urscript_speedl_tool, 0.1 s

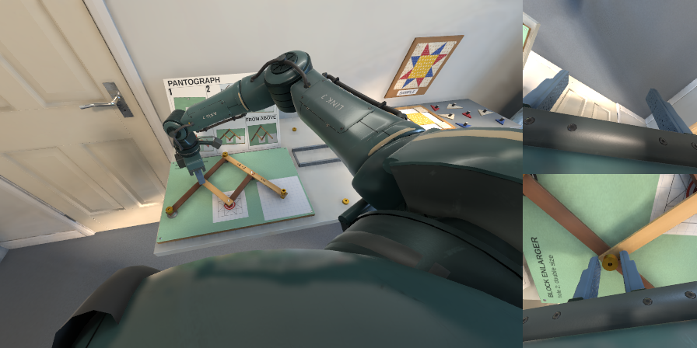R -211 477 405, 0 100 0, 46 0 -89, 28. L -531 201 24, 0 100 0, -82 0 -57, 110. Base. Head -35 49. Camera 530, 0 75 66, 100 0 0

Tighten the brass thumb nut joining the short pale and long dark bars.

speedl(in_tool([0.000, 0.000, 0.000, 0.01, 0.00, -0.36]), a=5) # right
rq_move(177) # right
speedl(in_tool([0.000, 0.000, 0.000, 0.00, 0.00, 0.00]), a=5) # left
rq_move(0) # left
set_base([0.000, 0.000, 0.00])
set_head([0.00, 0.00])
